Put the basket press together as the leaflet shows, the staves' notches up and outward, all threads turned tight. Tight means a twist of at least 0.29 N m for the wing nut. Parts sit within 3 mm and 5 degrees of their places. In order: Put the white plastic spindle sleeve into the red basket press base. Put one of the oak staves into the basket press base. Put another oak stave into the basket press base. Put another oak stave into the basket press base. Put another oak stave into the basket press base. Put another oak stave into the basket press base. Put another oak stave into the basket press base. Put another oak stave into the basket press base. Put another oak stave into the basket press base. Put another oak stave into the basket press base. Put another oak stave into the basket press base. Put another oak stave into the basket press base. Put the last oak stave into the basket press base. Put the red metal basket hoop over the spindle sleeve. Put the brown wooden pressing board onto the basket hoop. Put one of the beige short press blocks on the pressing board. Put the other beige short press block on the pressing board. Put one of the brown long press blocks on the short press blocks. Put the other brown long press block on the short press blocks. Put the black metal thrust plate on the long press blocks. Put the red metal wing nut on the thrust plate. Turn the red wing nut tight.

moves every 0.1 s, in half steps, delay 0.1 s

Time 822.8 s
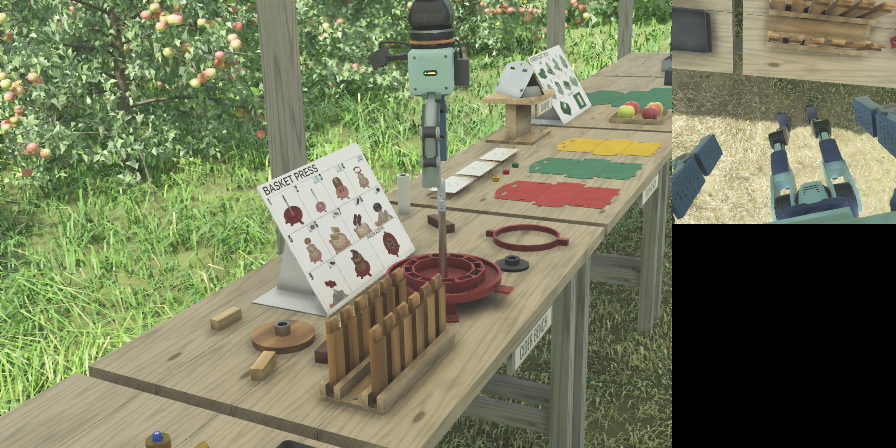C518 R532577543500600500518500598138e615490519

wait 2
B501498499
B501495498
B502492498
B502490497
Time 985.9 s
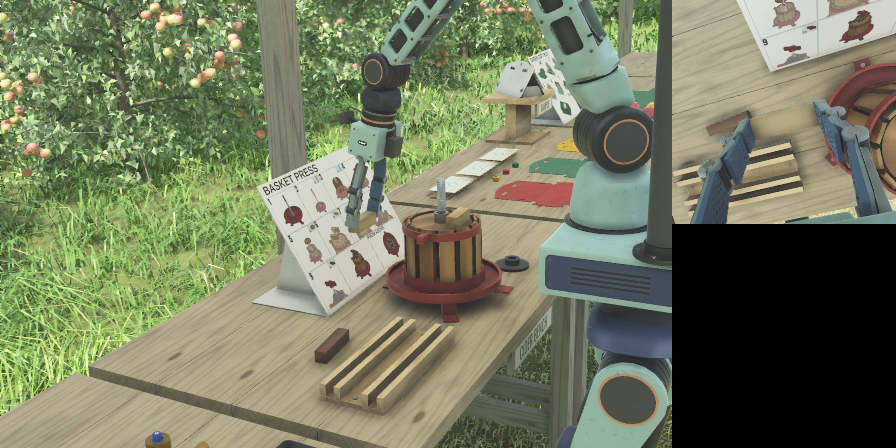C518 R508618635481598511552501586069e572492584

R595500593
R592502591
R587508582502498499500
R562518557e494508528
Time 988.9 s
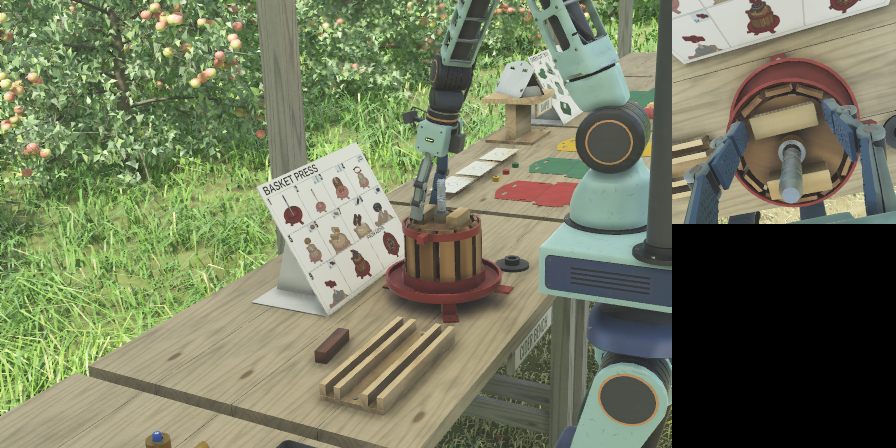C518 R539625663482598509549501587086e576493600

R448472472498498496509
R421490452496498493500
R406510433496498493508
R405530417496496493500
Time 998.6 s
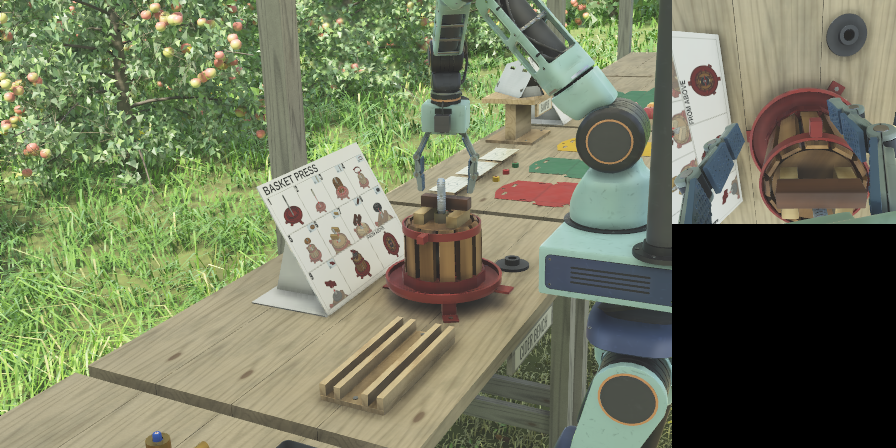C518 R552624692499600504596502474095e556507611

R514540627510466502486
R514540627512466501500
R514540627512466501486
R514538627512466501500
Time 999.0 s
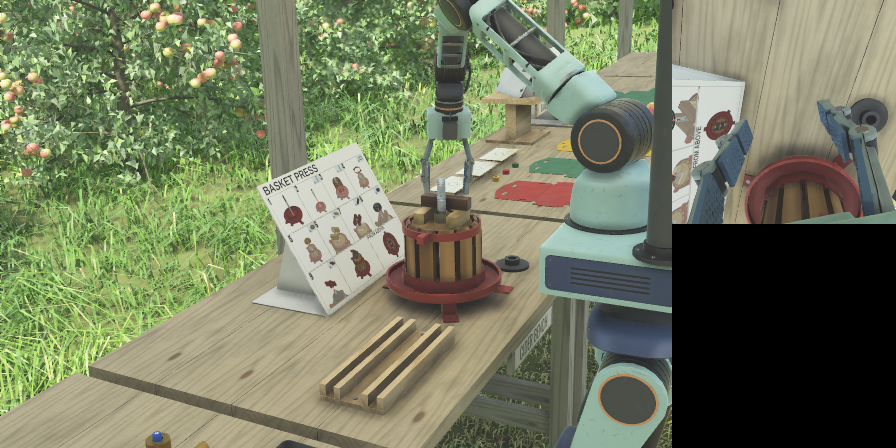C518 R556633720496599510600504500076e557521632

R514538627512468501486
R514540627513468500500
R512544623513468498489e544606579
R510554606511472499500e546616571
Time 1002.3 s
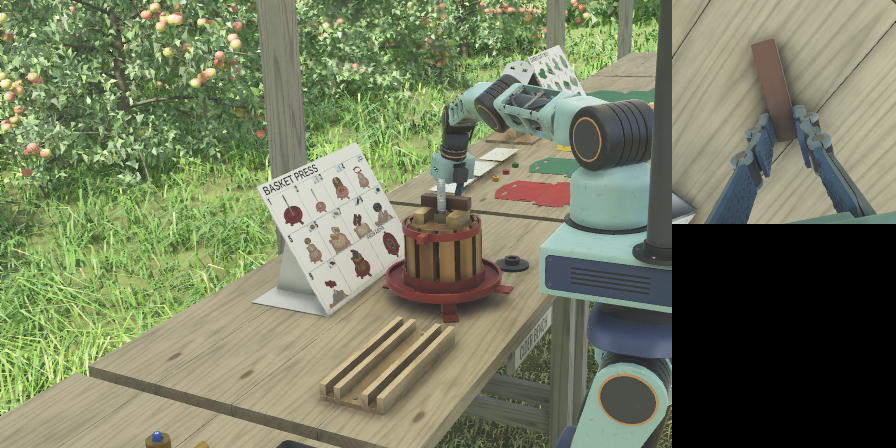C518 R561668763492598519592500540023e579576666

hold
R500482500
R499458498
R494422487500498500500
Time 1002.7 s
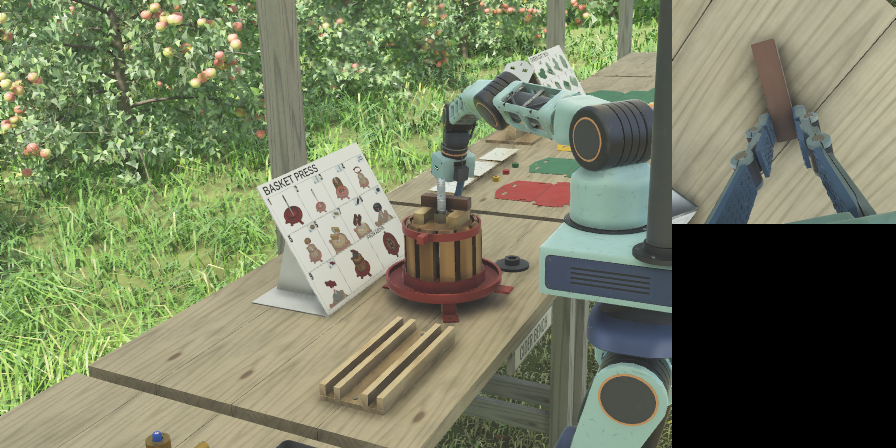C518 R561666763492598519592500540023e578574666

R488398472500496500500
R480390450499494498500
R472402429497490499500e453382441
R464418413497488499500
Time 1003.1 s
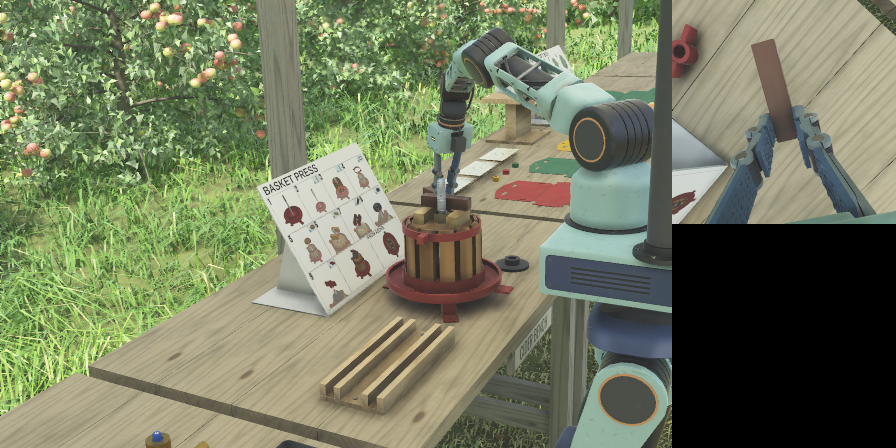C518 R558644755491598519590500543023e572552660

R459432400497486499500
R454448389498484496500
R452460385496484497500
R452466385497484499500
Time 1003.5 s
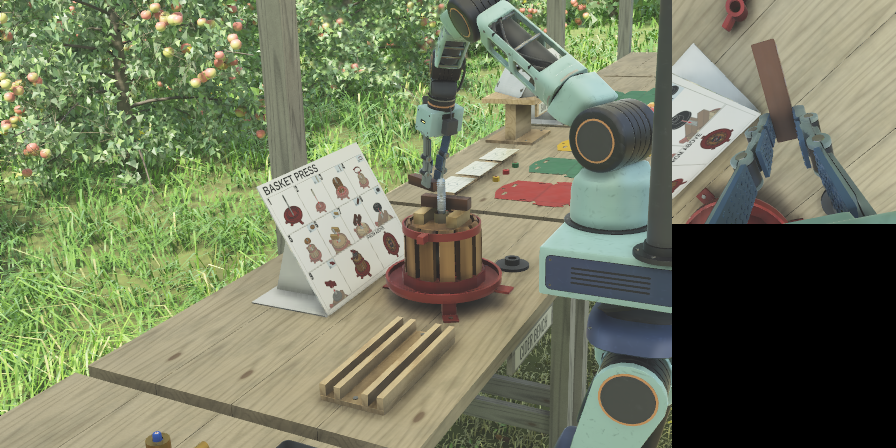C518 R548631733489598518585500553023e563528643

R452468385497484499500
R454470384497484499500e492440417
R451470384497484499500
R452470385497484499500
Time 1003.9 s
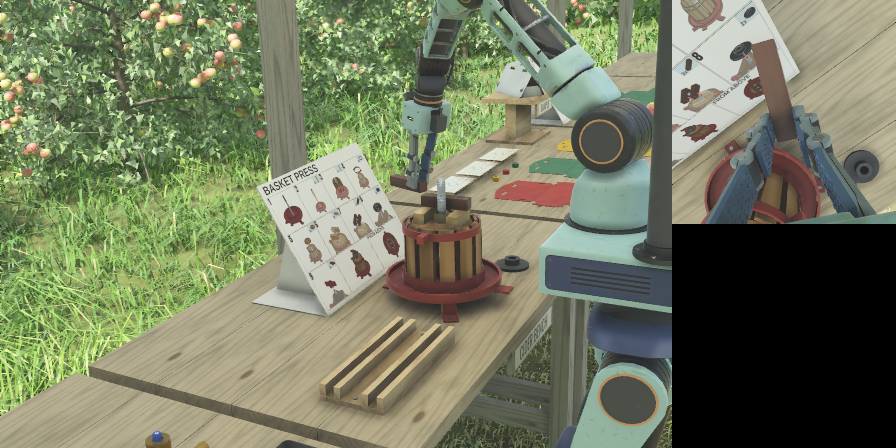C518 R537624707487598516578500563023e561512624

R452470385497484499500
R452470385497484499500
R456470385500482500500
R477472382500480500500
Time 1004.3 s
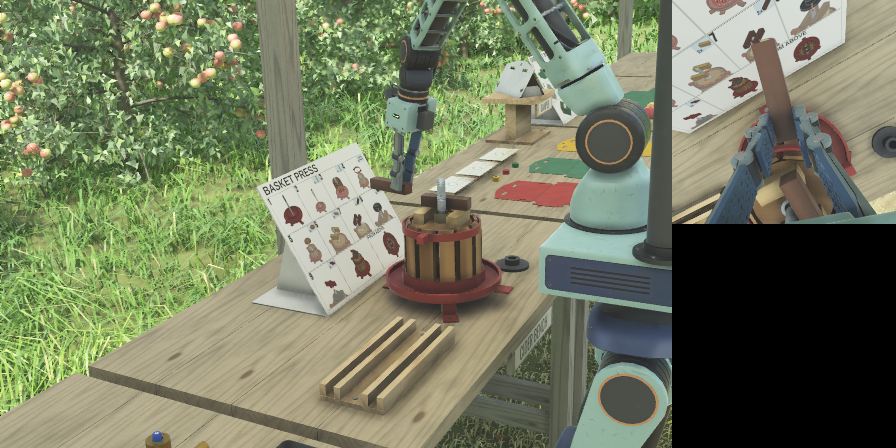C518 R527617682486598514569500572023e564500606

R507474385498480501500
R551482401498482501500
R588492421497482499500
R602500436497482499500
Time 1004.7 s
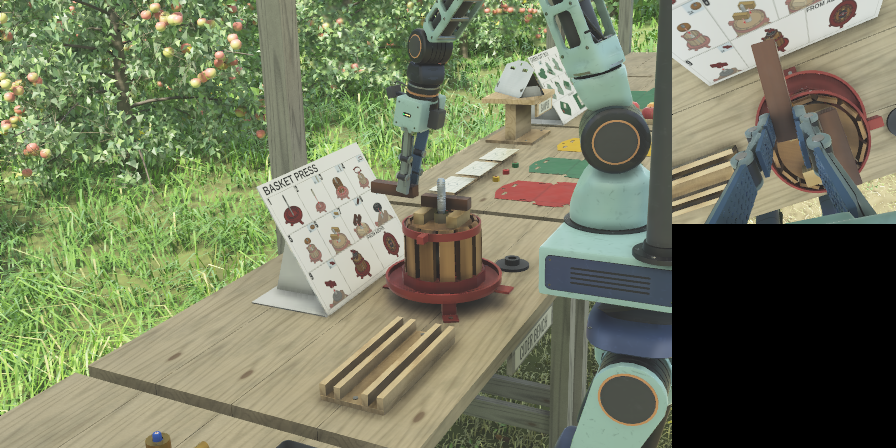C518 R532612658483598513558500582023e579490593

R600508450500486500500
R574520470499492498500
R555530489
R515520499
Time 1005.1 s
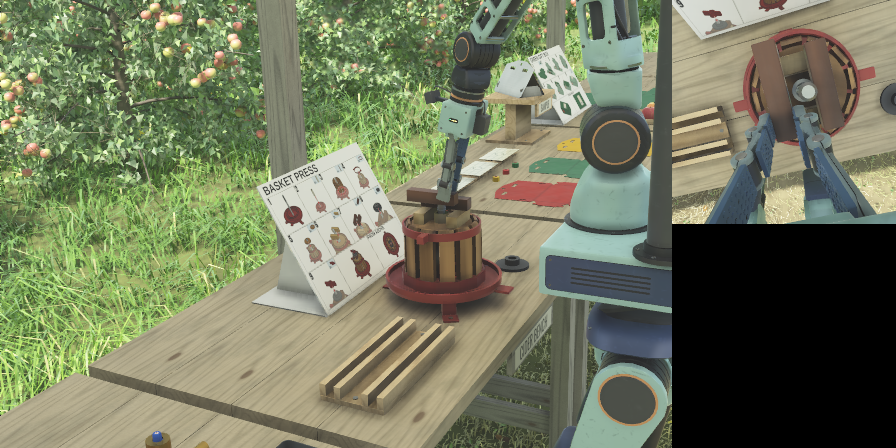C518 R550615648481598511550500587023e599486588

hold
hold
hold
R501506506500498500500
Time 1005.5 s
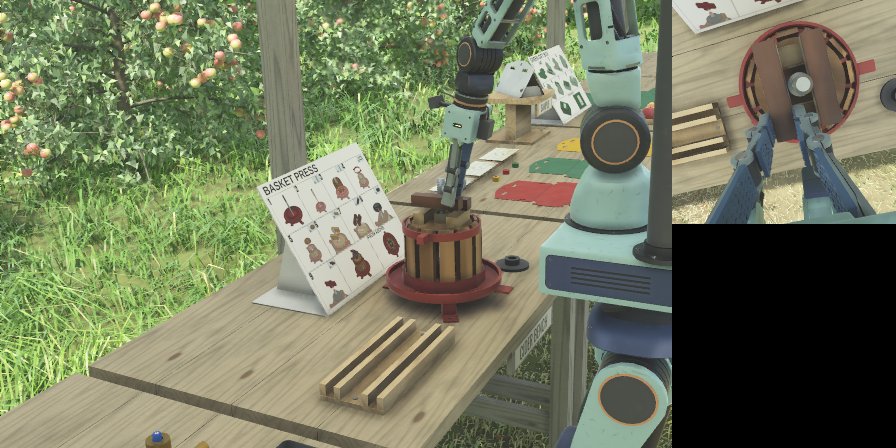C518 R551616648482598510550500587023e598486589

R503514510
R502516508
R502512504503500501500
R502508499
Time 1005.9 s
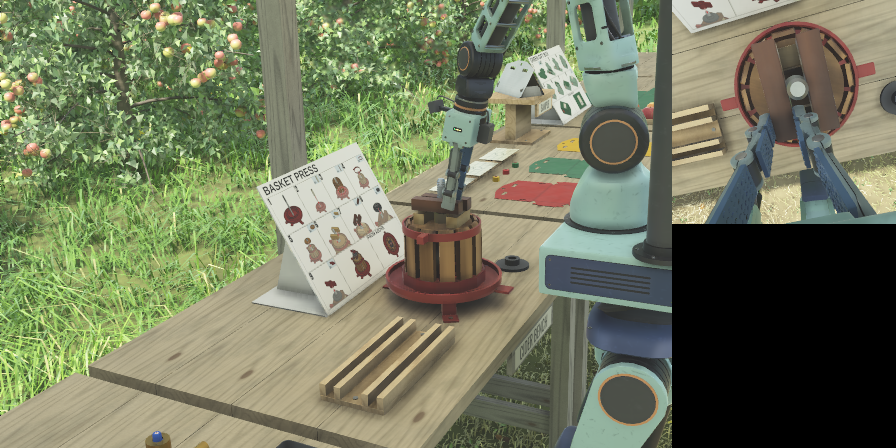C518 R551619650482598510549500587023e594487590

R500506500
hold
hold
hold
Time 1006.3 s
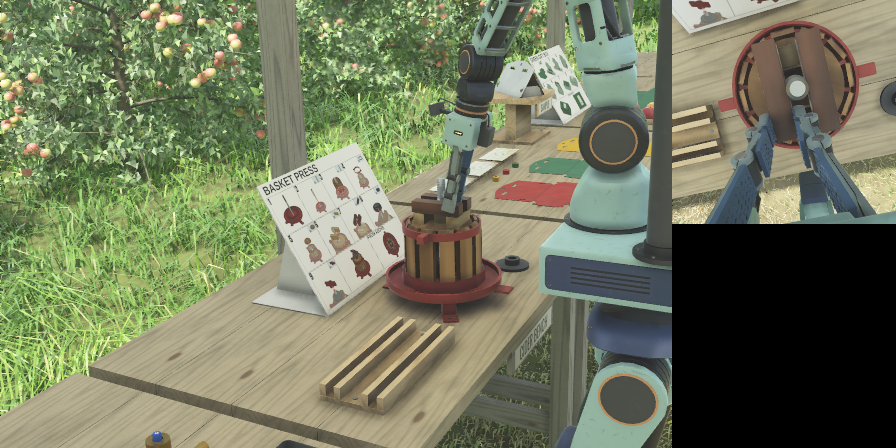C518 R551620650482598511549500587023e593487591

R500500500500500500510
R500500500500500500509
hold
hold
hold
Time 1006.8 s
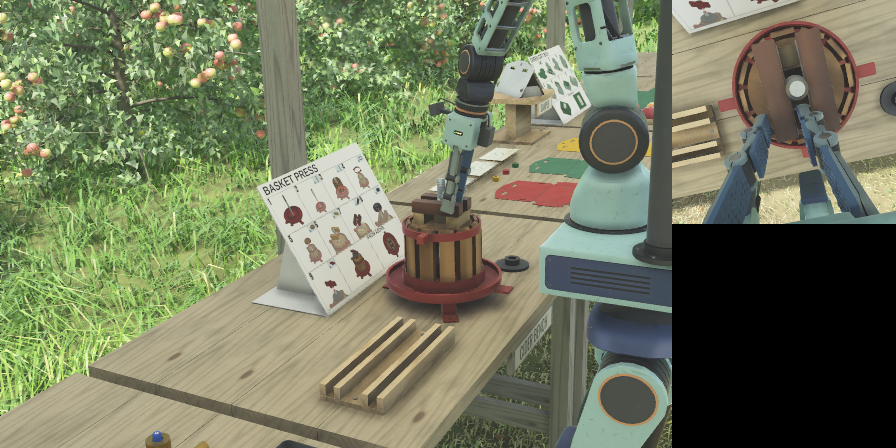C518 R551620650482598511549500587032e593487591

hold
R499482498
R501462502
R510452511497502499500
R522456527496506497507
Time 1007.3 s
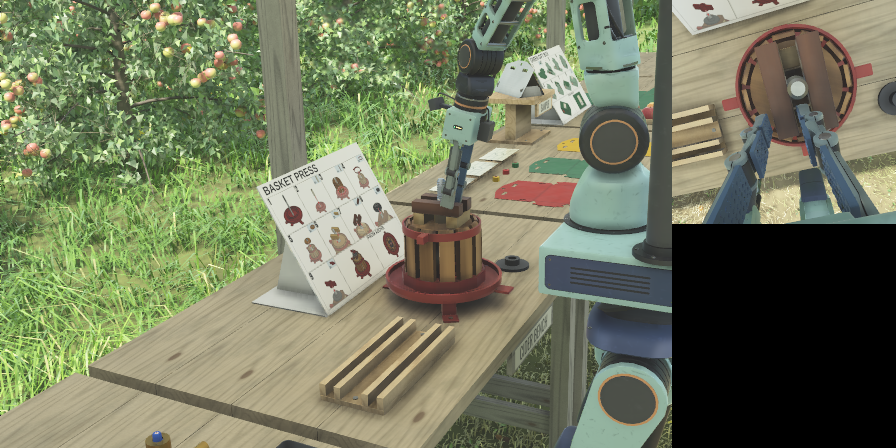C518 R551616650481598511549499587032e597486589

R545472556496514496500
R567490581493522495510
R578502595490526494500e427516543
R580512599492526493506
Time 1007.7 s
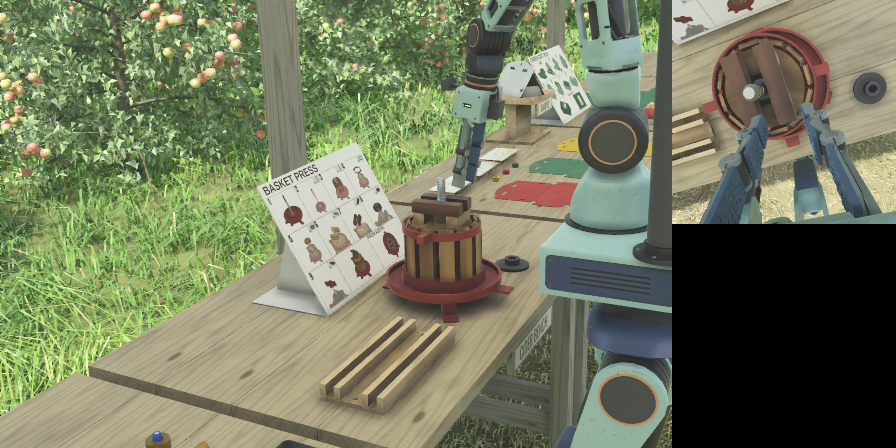C518 R560610661485598509558502582045e597486591

R576530594494526492500
R572550587493528490506
R560576575493528490500
R548596561496526491504
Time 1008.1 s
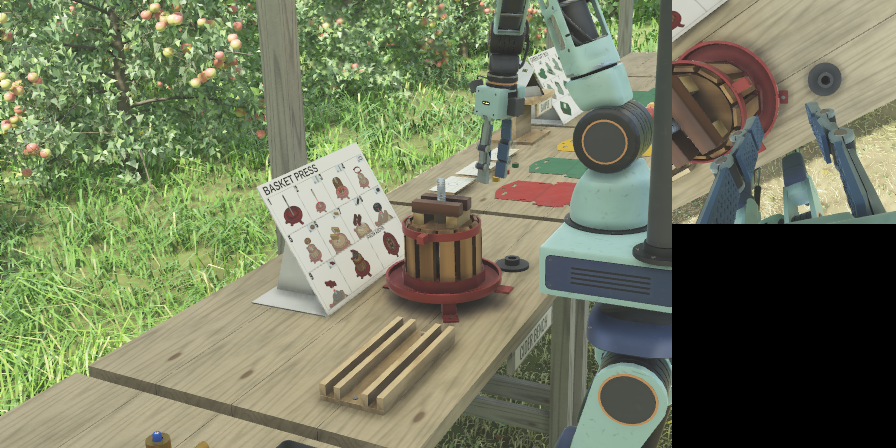C518 R578616682492600504574503568056e579494608

R543608550498522492500
R536614540498518492500e464576589
R523616529499514494500e472576579
R513610518501510497500e484570566
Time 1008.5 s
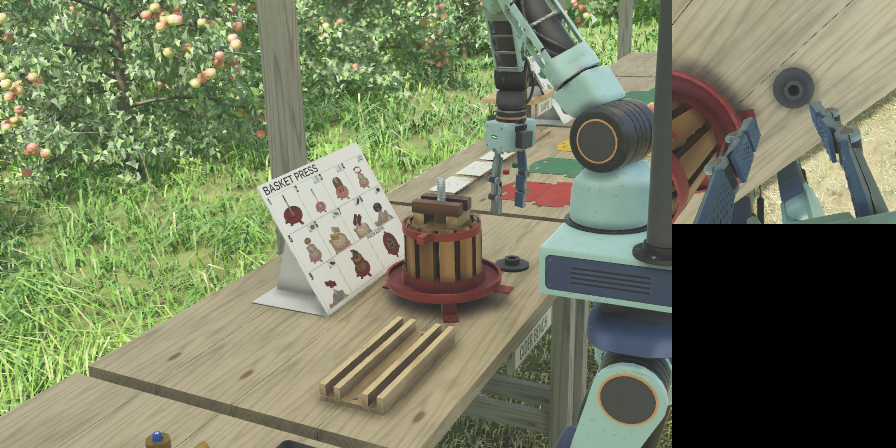C518 R588639693498600500584501554060e570510630

R507584510502506499500e494550546
R502552504502502499503
R497524499
hold
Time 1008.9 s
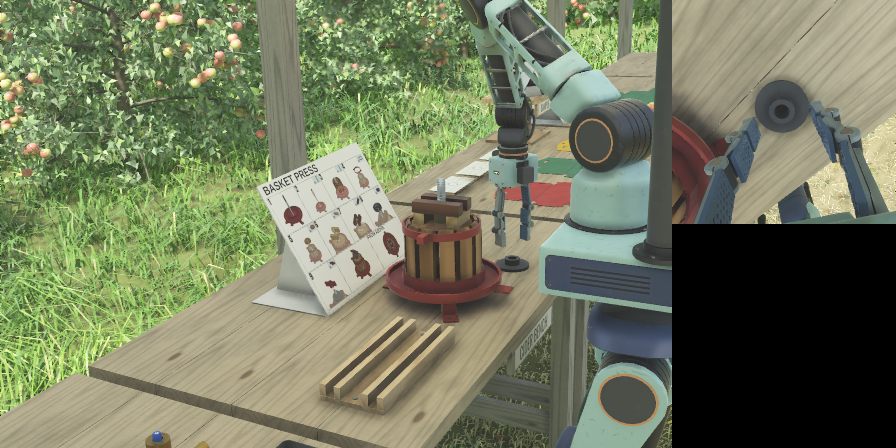C518 R590658696500600499587500550060e567522642

R499500498
hold
R500500500
hold
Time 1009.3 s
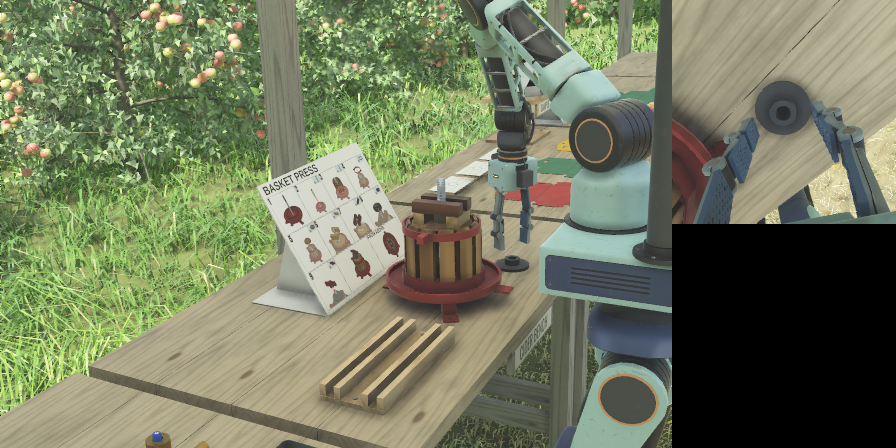C518 R590658696500600500587500550063e567523642

hold
R499520498
R499538494
R500544496
R499540498
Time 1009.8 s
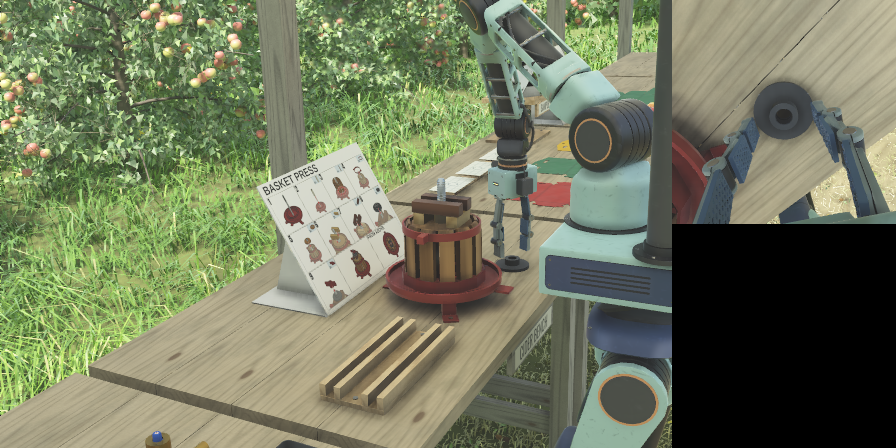C518 R590664695500600500587500550063e568525644

R500524500
R500508500
hold
hold
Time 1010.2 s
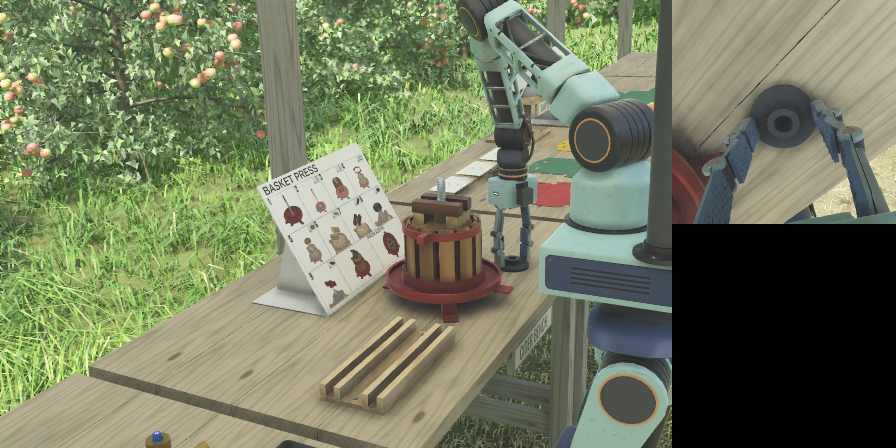C518 R590668695500600500587500550063e568528646

R500500500500500500460
R500500500500500500460
R500500500500500500460
R500500500500500500460
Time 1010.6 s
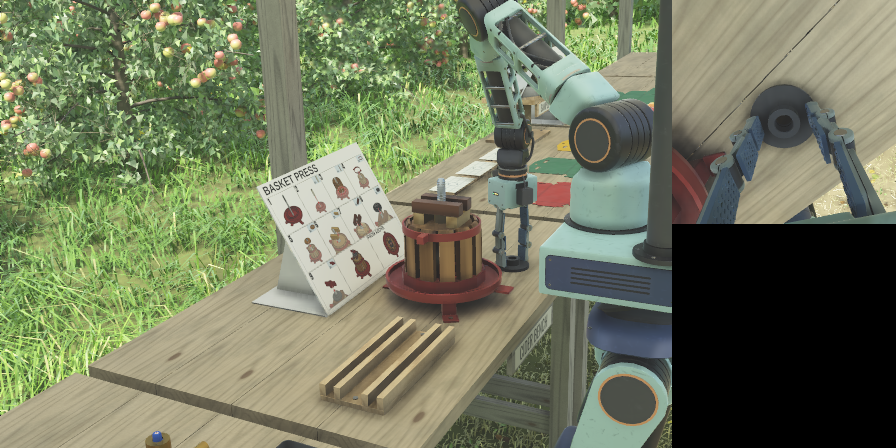C518 R590668695500600500587500550046e568528646

R500500500500500500461
hold
hold
hold
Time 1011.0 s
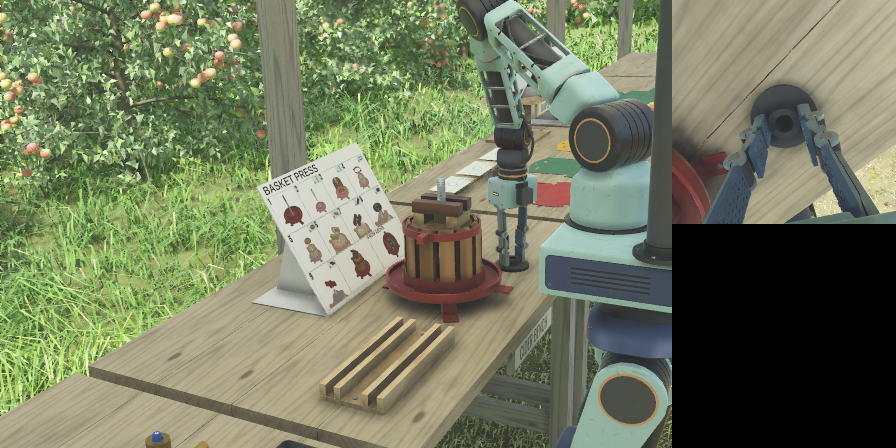C518 R590668695500600500587500550033e568528646

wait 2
R500482500
R499458498
R495422494500498500500
R488392488500494500500
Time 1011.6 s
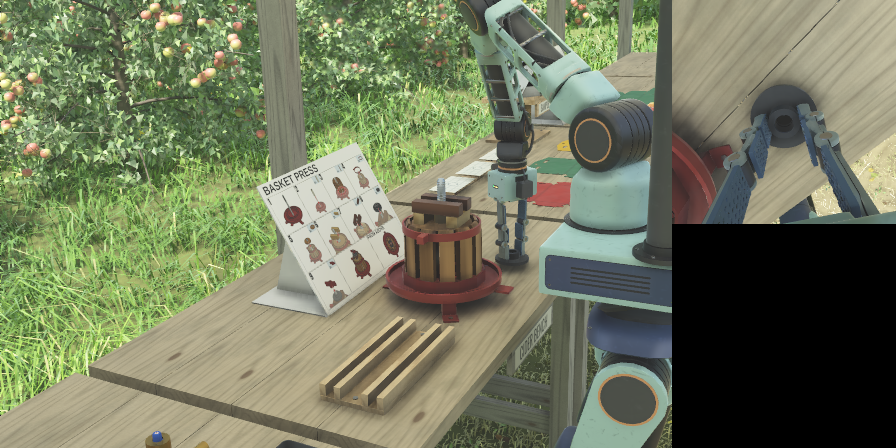C518 R589662695500600500587500550033e568525644

R479380479500490500500e493430423
R472380471500486500500
R464382464499482498500
R460384460499480498500
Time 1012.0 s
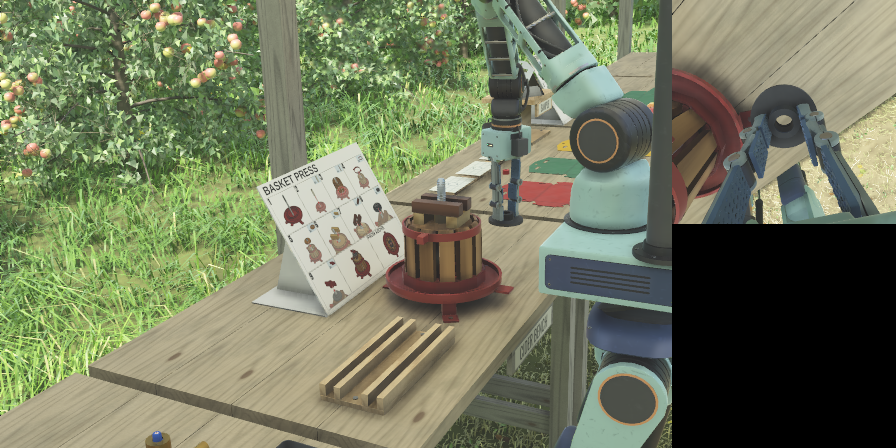C518 R584636690500600501582500557033e568510628

R456384457498478501500
R455388455498478501500
R450396453500478500500
R440404447500476500500e545464424
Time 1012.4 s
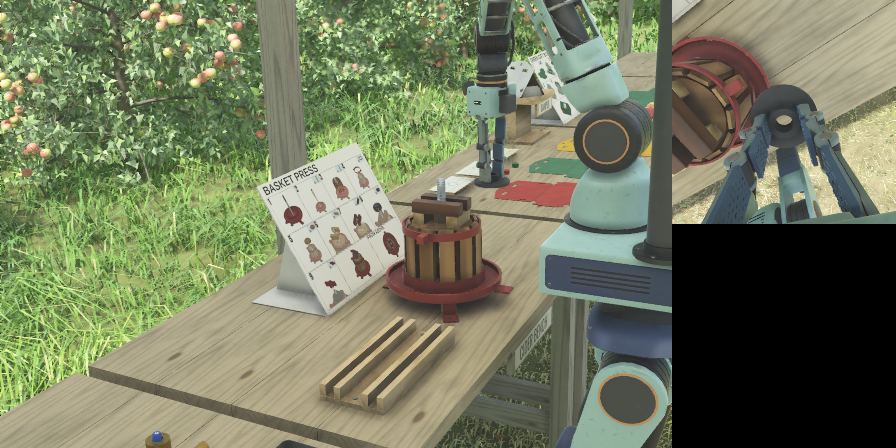C518 R574612680500600501572499570033e575496608

R425422439498476501500e542472437
R413446432497476499500e537482453
R405474431499476498500
R411498437500480500500
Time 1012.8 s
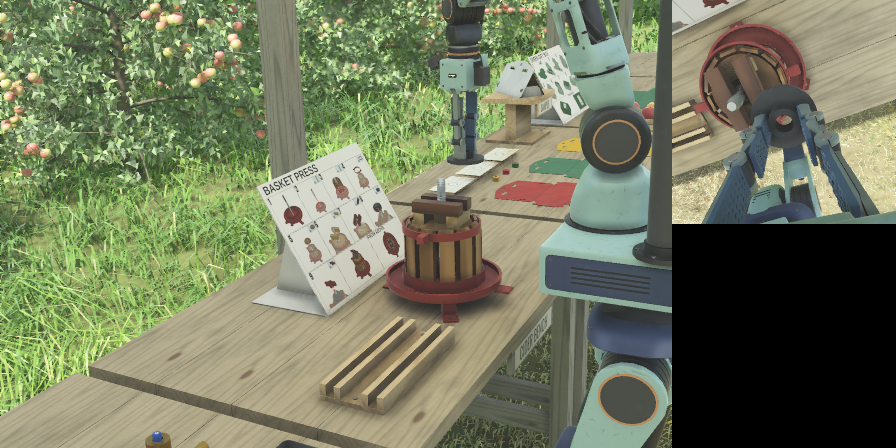C518 R557597667501600501558499582033e584489593

R438516457499488503500
R472524480499494503500
R493518495
hold
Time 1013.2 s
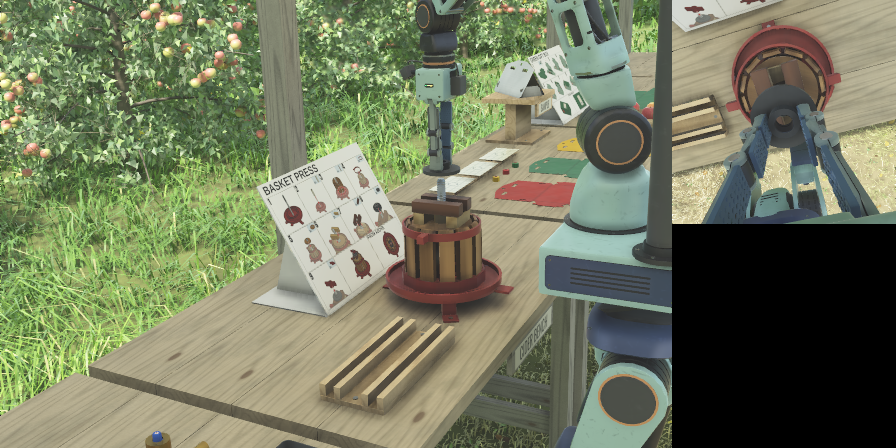C518 R546601659500600500551500586033e583489590

hold
R500498500
hold
R497506499
R496514497
R497518499
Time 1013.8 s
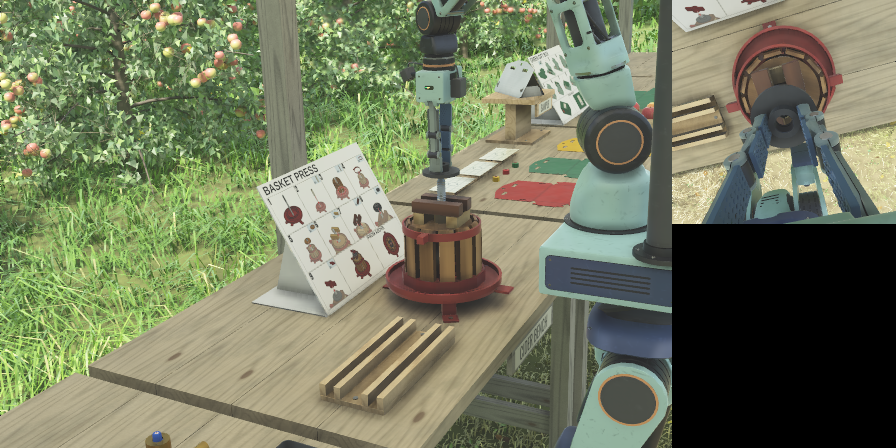C518 R546602659500600500551500586033e583489590

R500518500
R501522502
R500530500
R499536498
